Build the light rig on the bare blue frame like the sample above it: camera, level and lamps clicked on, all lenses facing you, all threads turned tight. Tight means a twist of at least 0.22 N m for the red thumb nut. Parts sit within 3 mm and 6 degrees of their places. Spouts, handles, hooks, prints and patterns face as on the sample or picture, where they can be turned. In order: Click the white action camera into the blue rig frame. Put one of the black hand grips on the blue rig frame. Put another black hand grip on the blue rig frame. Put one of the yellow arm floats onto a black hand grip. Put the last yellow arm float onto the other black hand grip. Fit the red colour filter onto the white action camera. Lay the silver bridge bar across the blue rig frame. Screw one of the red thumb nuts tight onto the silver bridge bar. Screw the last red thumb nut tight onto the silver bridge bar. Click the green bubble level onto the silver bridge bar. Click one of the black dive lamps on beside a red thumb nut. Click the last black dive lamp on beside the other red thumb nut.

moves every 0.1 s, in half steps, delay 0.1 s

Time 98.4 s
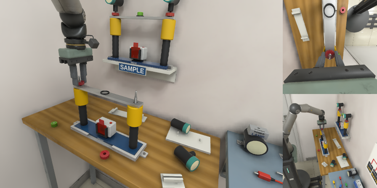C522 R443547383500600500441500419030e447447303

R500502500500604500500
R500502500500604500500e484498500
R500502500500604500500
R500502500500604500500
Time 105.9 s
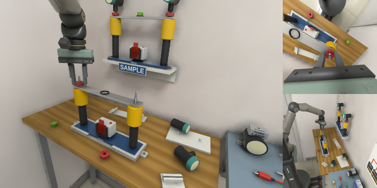C522 R443548383500600500400500506030e441446303

R500500500502604501500
R500500500502606501500
R499500502502604501500
R499500502502604501500
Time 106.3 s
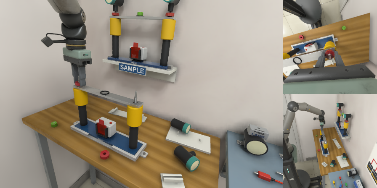C522 R443548383500600500436500577030e437446304

R499500502502604501500
R499500502502604501500e487500500
R499500502502604501500
R499500502502604501500
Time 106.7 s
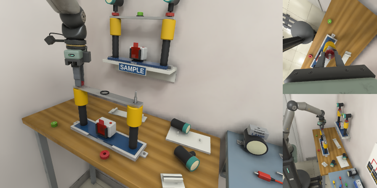C522 R443548383500600500510500599030e433446304

R499500502502604501500
R498500503500604500500
R498500503500604500500e486500502
R499500502501604498500
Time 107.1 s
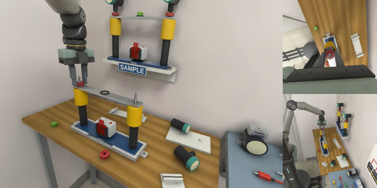C522 R443548383500600500579500561030e429446305

R499500502501596498500
R499500502501560498500
hold
hold
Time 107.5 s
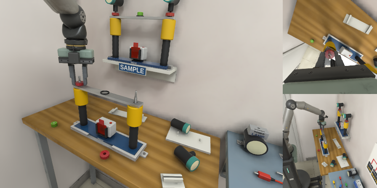C522 R443548383500600500600500509030e426447305

hold
R499500502500500500510
hold
hold
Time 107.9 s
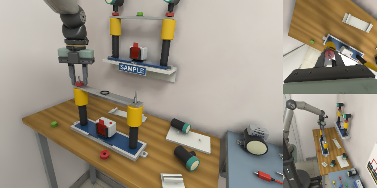C522 R443548383500600500600500509040e426447305

hold
R502500501501476498500
R502500501501434498500
R500500500500406500500
